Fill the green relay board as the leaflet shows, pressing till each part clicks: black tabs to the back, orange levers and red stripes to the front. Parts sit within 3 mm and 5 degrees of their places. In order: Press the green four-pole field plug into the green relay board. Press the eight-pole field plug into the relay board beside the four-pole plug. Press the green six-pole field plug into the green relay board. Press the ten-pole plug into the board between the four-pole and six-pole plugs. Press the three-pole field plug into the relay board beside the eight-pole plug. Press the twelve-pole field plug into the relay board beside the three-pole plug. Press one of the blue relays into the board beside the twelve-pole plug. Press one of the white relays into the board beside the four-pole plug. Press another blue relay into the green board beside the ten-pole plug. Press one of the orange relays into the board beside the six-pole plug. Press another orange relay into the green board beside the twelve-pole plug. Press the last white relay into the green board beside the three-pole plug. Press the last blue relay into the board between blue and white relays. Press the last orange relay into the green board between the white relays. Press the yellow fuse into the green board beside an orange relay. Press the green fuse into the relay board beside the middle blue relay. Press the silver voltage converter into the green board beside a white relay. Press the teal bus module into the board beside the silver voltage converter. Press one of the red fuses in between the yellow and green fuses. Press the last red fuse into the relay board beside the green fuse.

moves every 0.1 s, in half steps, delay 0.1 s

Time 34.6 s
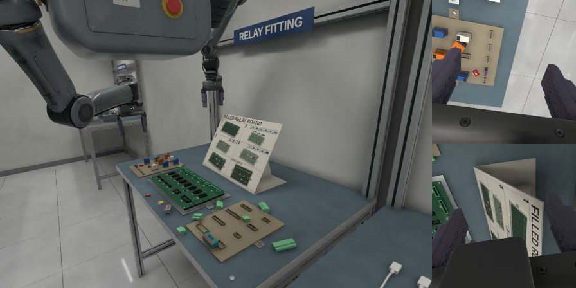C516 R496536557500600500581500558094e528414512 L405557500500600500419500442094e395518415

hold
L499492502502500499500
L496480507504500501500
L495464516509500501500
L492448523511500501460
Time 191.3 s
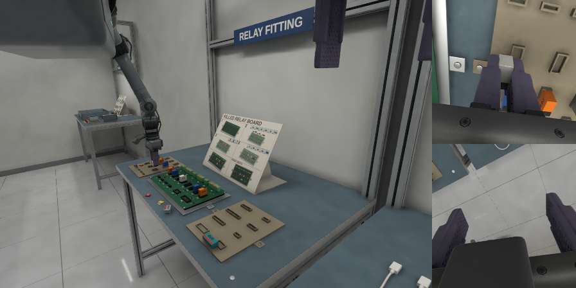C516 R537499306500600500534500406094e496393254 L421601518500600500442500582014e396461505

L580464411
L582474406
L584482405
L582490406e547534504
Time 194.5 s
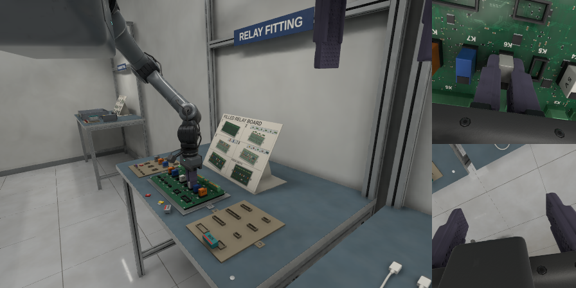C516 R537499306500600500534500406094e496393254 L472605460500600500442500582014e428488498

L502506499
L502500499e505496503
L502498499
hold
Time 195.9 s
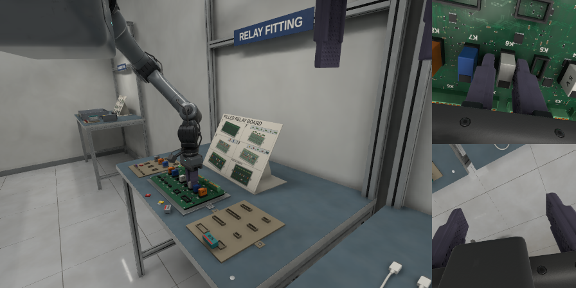C516 R537499306500600500534500406094e496393254 L473604460500600500442500582024e428487498

L499472502
L497456503500502500500
L489452520500512500500
L474460546500528500500
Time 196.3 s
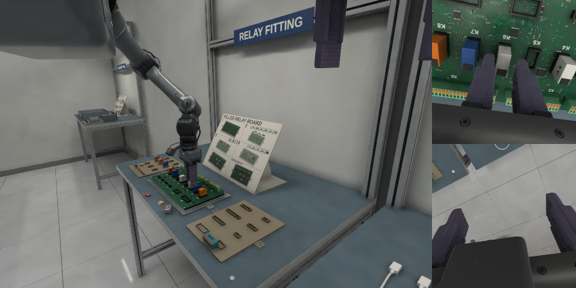C516 R537499306500600500534500406094e496393254 L472597460500600500444500583024e426484500

L457474572500544500508
L443488593501558502500
L436500605500566500513
L433506610500570500500
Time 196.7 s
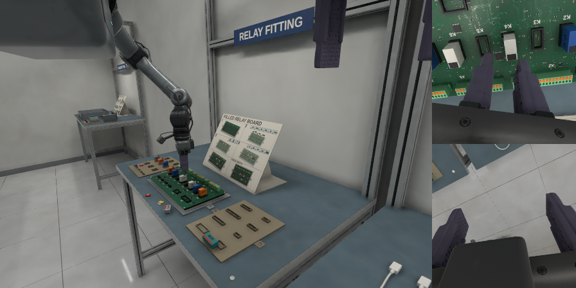C516 R537499306500600500534500406094e496393254 L462592478500600500478500597034e415473505

L432510613500570500500
L435510610500570500500
L435512610500570500500
L435516610500570500500
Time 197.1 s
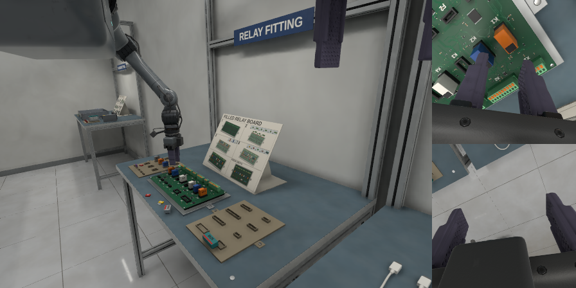C516 R537499306500600500534500406094e496393254 L447594503500600500531500595037e404464506

L436520607500568500500
L439522600500564500500
L450520582502554499500e511506501
L466514559502538499500
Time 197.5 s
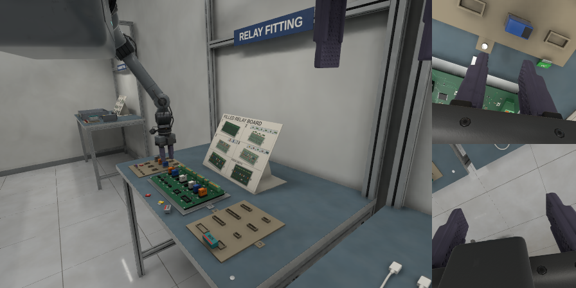C516 R537499306500600500534500406094e496393254 L433599526500600500573500569037e401464506

L483508534502522499500
hold
L498500501
L500500500500500500500
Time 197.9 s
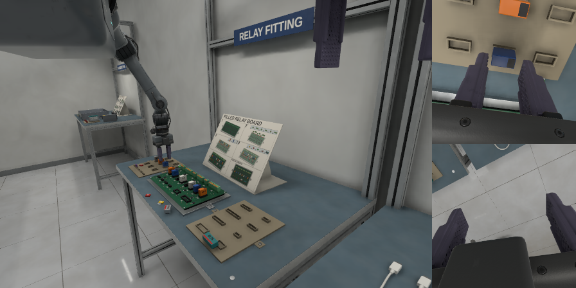C516 R537499306500600500534500406094e496393254 L429600532500600500582500557037e403465506

L500500500
hold
L500502500
L500508500
L500514500
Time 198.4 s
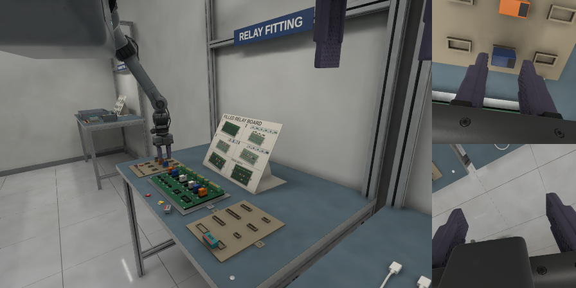C516 R537499306500600500534500406094e496393254 L429601532500600500582500557037e403465506

L499522498
L499526498
L500524500500498500500
L500518500
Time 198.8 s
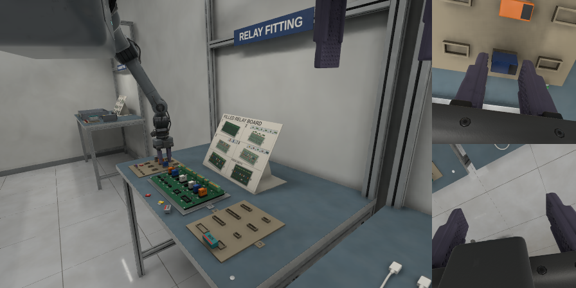C516 R537499306500600500534500406094e496393254 L429605532500600500582500557037e405468505

L500512500
L502506499500500500463
hold
hold
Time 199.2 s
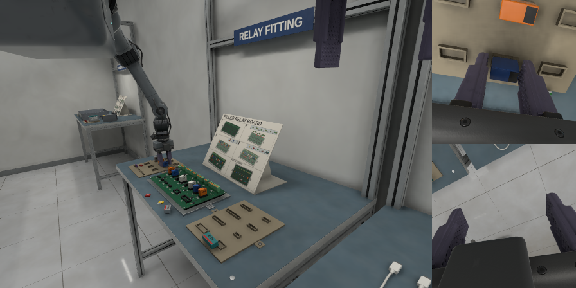C516 R537499306500600500534500406094e496393254 L429608532500600500581500558037e407471505

hold
hold
hold
L500494500
L499486498
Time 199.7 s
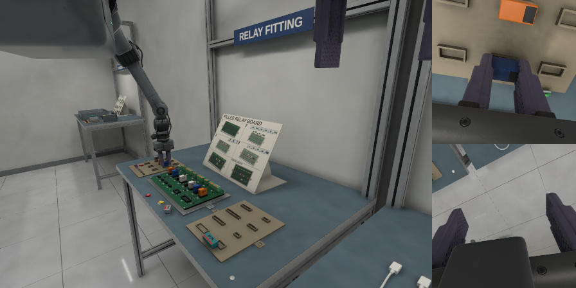C516 R537499306500600500534500406094e496393254 L429608532500600500581500558028e407471505

L507470488
L518452469
L529444445
L543446420
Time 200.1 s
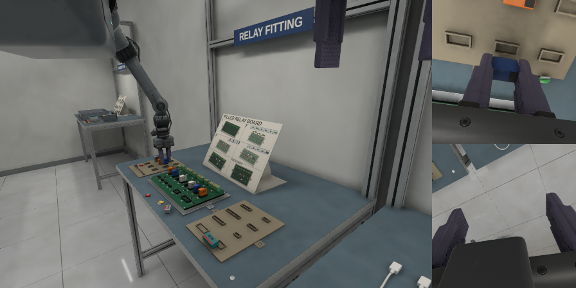C516 R537499306500600500534500406094e496393254 L431601528500600500581500558028e403465506

L554458402
L560472394
L559488392
L559502392
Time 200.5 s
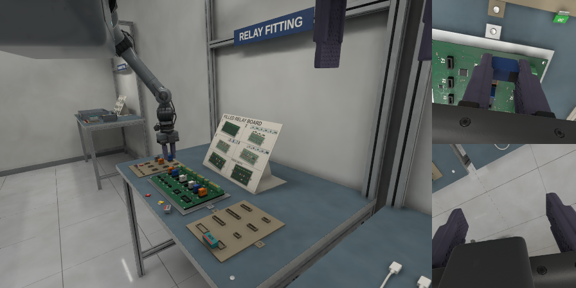C516 R537499306500600500534500406094e496393254 L442592508500600501581500558028e400460506

L553520405
L541538423
L527540450e544540495
L512532478e530522497
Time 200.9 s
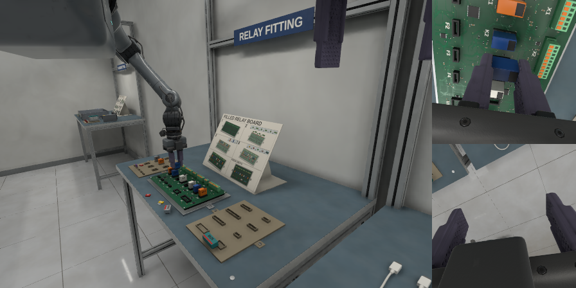C516 R537499306500600500534500406094e496393254 L454596487500600500581500558028e409468506

L505518494
L500508500
hold
hold
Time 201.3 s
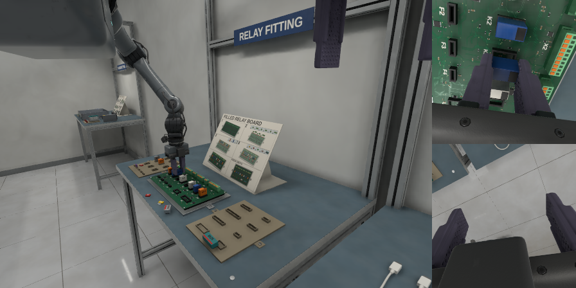C516 R537499306500600500534500406094e496393254 L455600484500600500581500558028e413472505

hold
L500502500
L499508498
L499512498
L499514498
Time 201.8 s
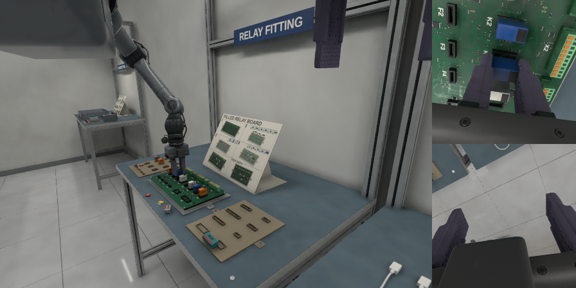C516 R537499306500600500534500406094e496393254 L455602484500600500581500558028e413472505

L500516500
L500516500
L500516500
L500516500
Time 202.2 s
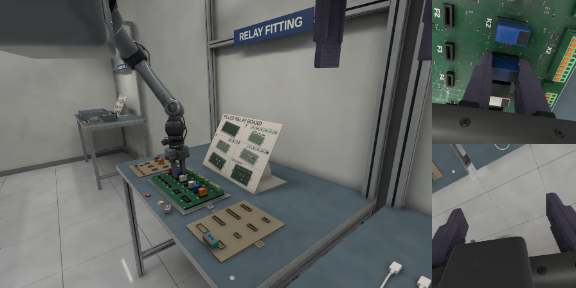C516 R537499306500600500534500406094e496393254 L455604484500600500581500558028e414474505

L500514500
L500510500
L500504500
L500498500
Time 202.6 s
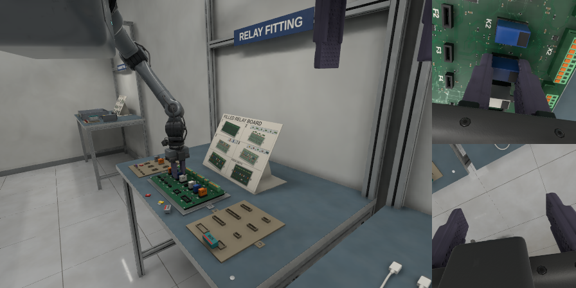C516 R537499306500600500534500406094e496393254 L455604484500600500581500558028e415474505

hold
L500496500
hold
hold
L500500500
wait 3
L500500500500500500512
hold
hold
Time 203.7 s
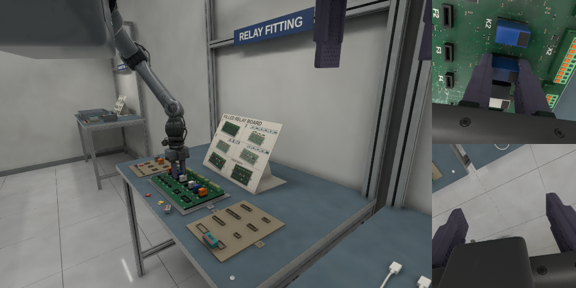C516 R537499306500600500534500406094e496393254 L455604484500600500581500558028e415474505

hold
hold
hold
L500496500
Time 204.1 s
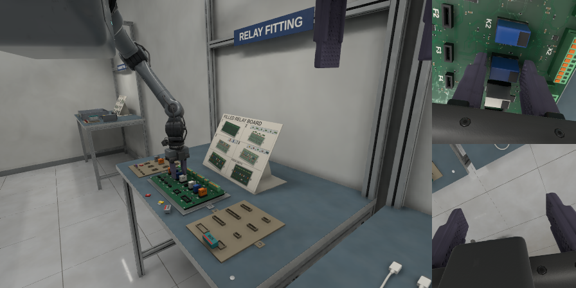C516 R537499306500600500534500406094e496393254 L455604484500600500581500558040e415474505

L500486500
L500472500
L497458505
L489454520
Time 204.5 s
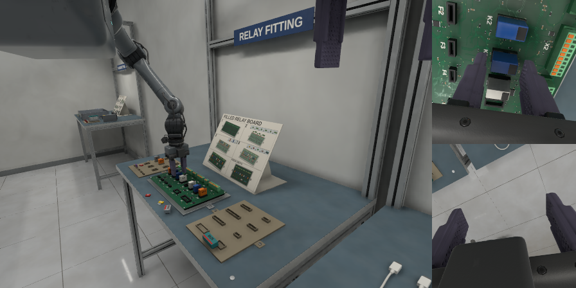C516 R537499306500600500534500406094e496393254 L455600484500600500581500558040e413472505

L476462545
L458476569
L444490592
L438502607
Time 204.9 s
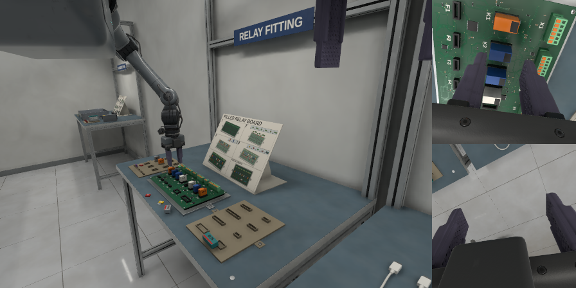C516 R537499306500600500534500406094e496393254 L448593496500600500581500558040e405464506

L439508608500502500500
L438512607500502500497
L436516607
L438518607
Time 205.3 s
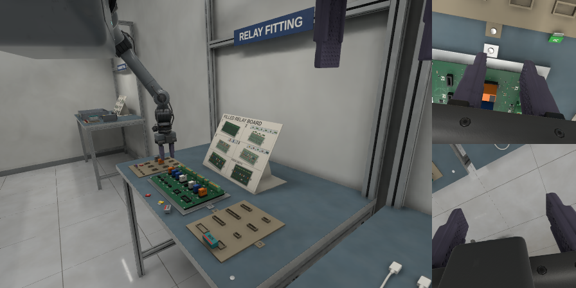C516 R537499306500600500534500406094e496393254 L435595520500600500582500557040e399460506

L443522601
L449524587
L464518561
L479510536
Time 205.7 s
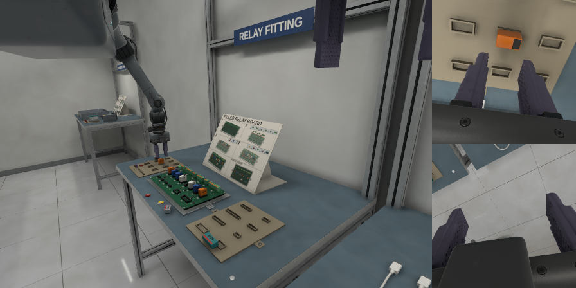C516 R537499306500600500534500406094e496393254 L422599541500600500582500557037e402465506

L492504515
hold
hold
L500506500
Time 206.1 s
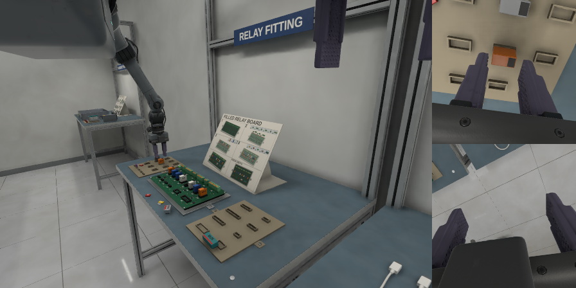C516 R537499306500600500534500406094e496393254 L421600544500600500582500557037e403467505

L500512500
L501518498
L500524500e518518499
L500526500
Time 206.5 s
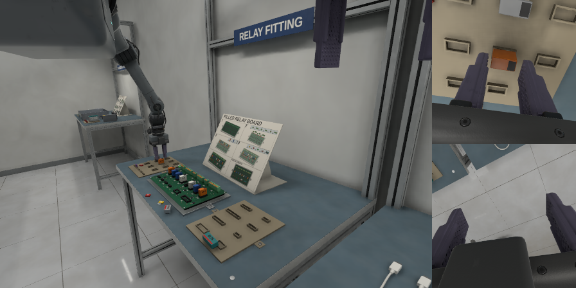C516 R537499306500600500534500406094e496393254 L421603544500600500582500558037e404469505

L502520499
L498514501500498500500
L498510501500498500463
hold
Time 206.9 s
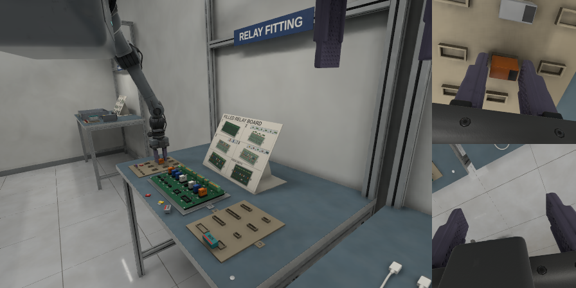C516 R537499306500600500534500406094e496393254 L421608544500600500581500558037e407473504

hold
hold
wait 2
L500498500
L500490500
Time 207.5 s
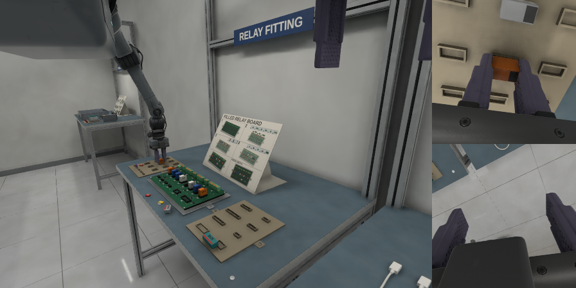C516 R537499306500600500534500406094e496393254 L421608544500600500581500558028e408474504

L503480497
L513468481
L524458461
L537456436
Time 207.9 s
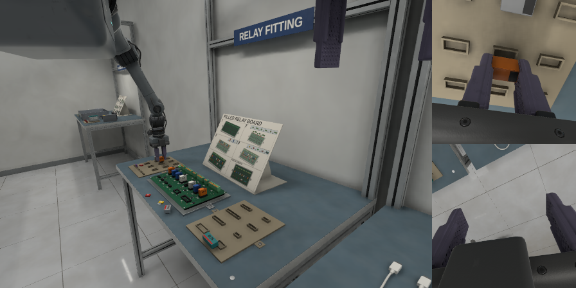C516 R537499306500600500534500406094e496393254 L422604542500600500581500558028e405469505

L550460418
L557466407
L560474402
L558482401
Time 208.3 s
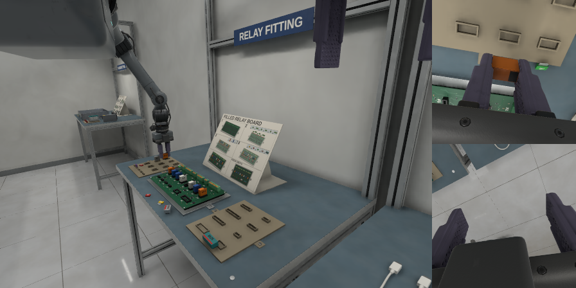C516 R537499306500600500534500406094e496393254 L432594525500600500581500558028e399460506

L560488400
L561490400
L561492400
L562496402e543524504
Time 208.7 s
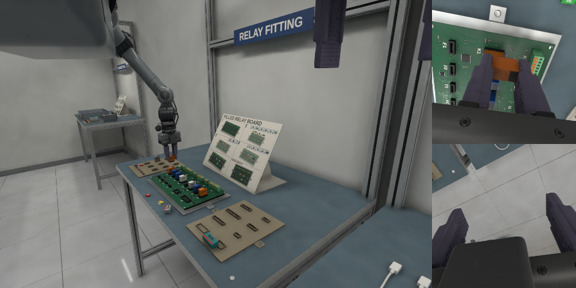C516 R537499306500600500534500406094e496393254 L446591503500600500581500558028e401461506

L561502400
L562512402
L555522406
L544532426
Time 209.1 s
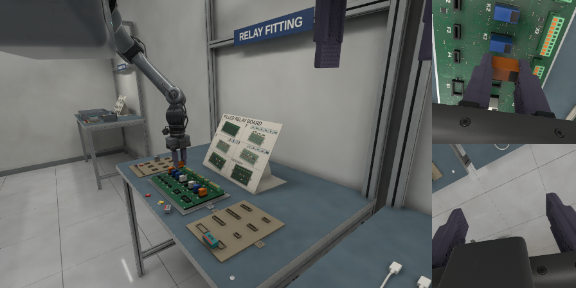C516 R537499306500600500534500406094e496393254 L459592481500600500581500558028e412469506

L532536446
L518532469
L507522489
L500512500
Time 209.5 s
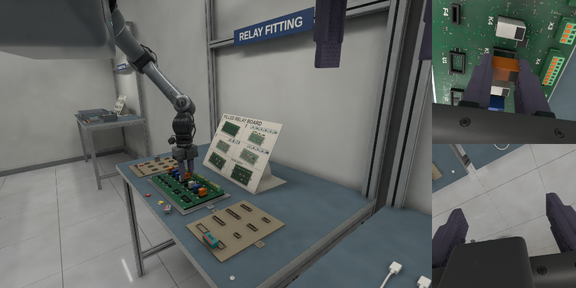C516 R537499306500600500534500406094e496393254 L467599468500600500581500558028e423479503

hold
hold
hold
L500504500
L502508499
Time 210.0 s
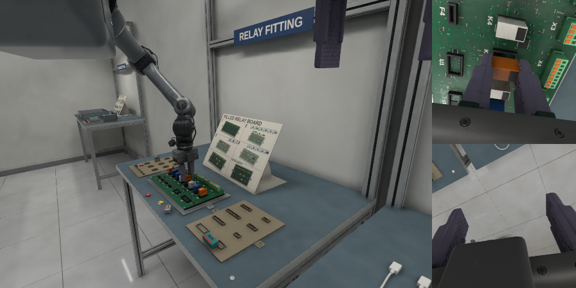C516 R537499306500600500534500406094e496393254 L467600468500600500581500558028e423479503

L501512498502500501500
L499514498
L500516500
L500516500
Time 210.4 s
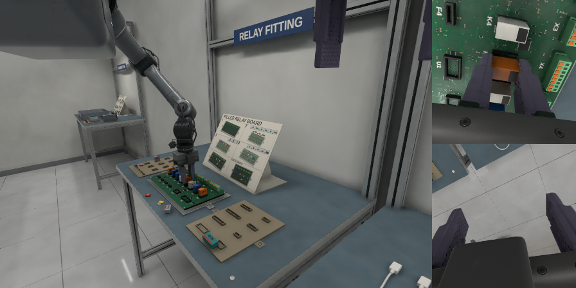C516 R537499306500600500534500406094e496393254 L467603468499600501581500558028e425481502

L498516501
L498520501
hold
hold
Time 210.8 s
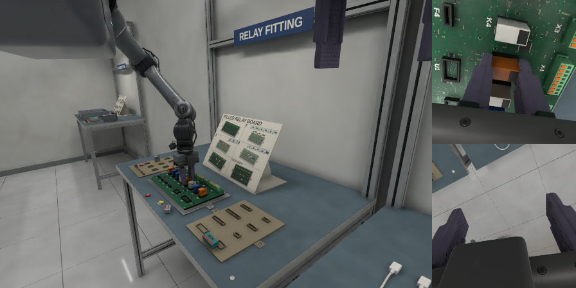C516 R537499306500600500534500406094e496393254 L467604468499600501581500558028e425482501

L500504500
L500498500
L500496500
hold
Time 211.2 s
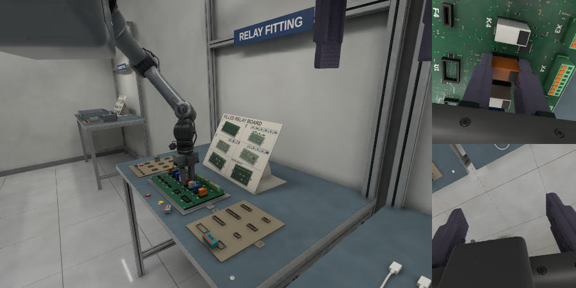C516 R537499306500600500534500406094e496393254 L467604468499600501581500558028e425482501

hold
L500500500
hold
hold
hold
L500500500500500500512
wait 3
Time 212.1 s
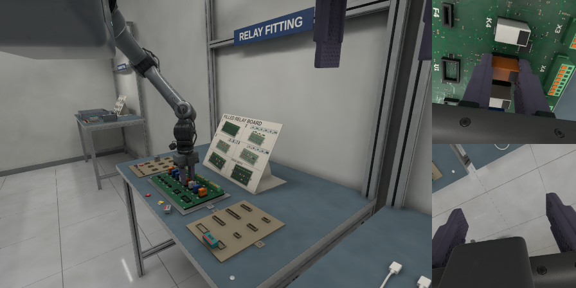C516 R537499306500600500534500406094e496393254 L467604468499600501581500558033e425482501

L500496500
L500486500
L498472501500502500500
L495460497500504500500
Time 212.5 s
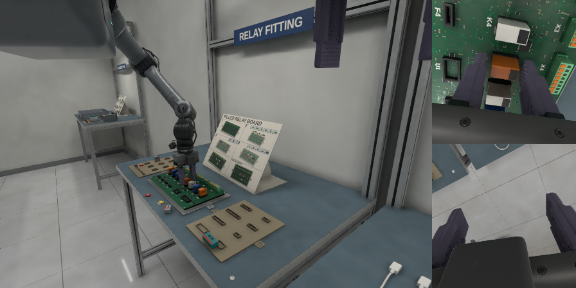C516 R537499306500600500534500406094e496393254 L467603468499600501581500558040e425481502

L488458489500514500495
L474470468500536500500
L455492449498556501489
L440516433498574501500
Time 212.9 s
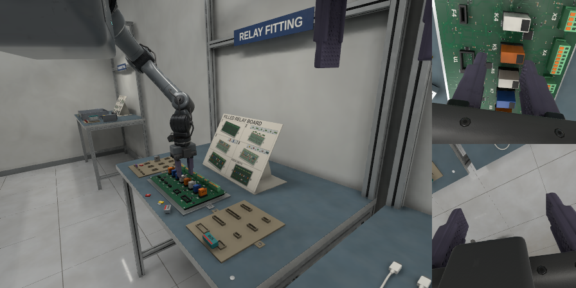C516 R538499306500600500534500406094e496393254 L464595464500600501589500546040e421477504

L433532424500584500489
L435544424500584500500e512534486
L442546434498574499500e516534485
L459536456499552498500
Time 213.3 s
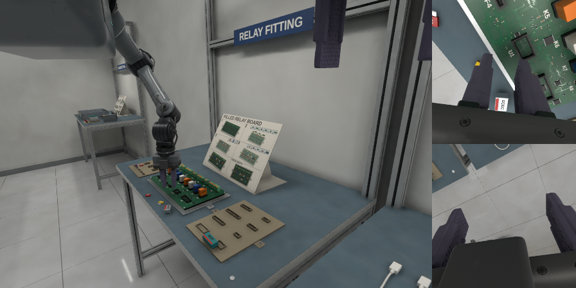C516 R537499306500600500534500406094e496393254 L450601448500600500599500487028e422483501

L475522474500530500500
L490508488500512500500
hold
hold
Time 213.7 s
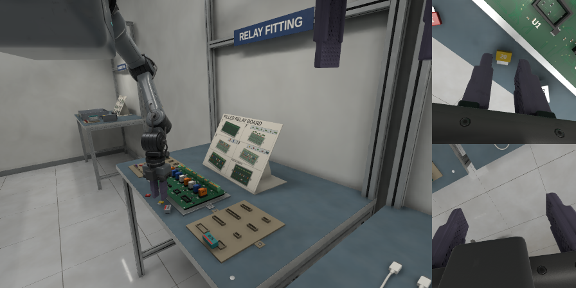C516 R537499306500600500534500406094e496393254 L444606441500600500592500461028e423487499

hold
L502506499
L500514500500498500500
L500522500500496500500
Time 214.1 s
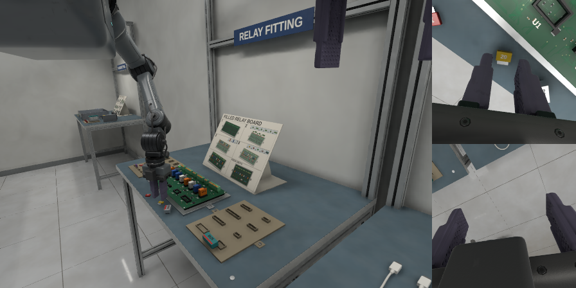C516 R537499306500600500534500406094e496393254 L444607442500600500592500461028e423487499

L500526500500494500500
L500520500
L500512500498500501472
L501506502
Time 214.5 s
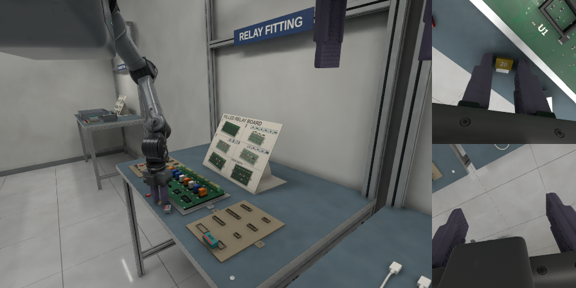C516 R537499306500600500534500406094e496393254 L444612441500600500593500464028e424490497

hold
hold
hold
hold
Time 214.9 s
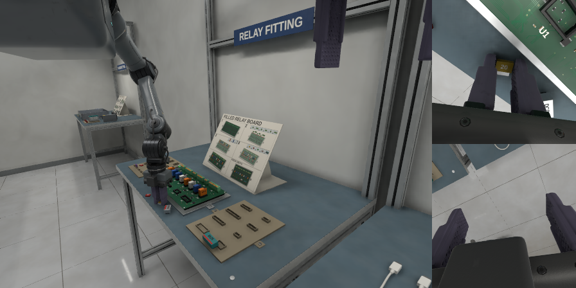C516 R537499306500600500534500406094e496393254 L444613442500600500593500464019e424490497

L500498500
L500490500
L500482500500496500500
L498478501502480499500
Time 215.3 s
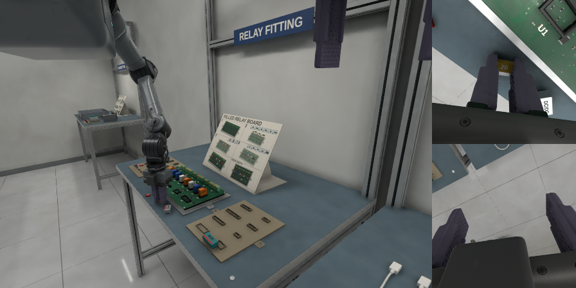C516 R537499306500600500534500406094e496393254 L444611442500600500593500464018e424490498

L498476499500462500500
L496484501500442500500
L497494503500424500500
L494500502500416500500e483502499
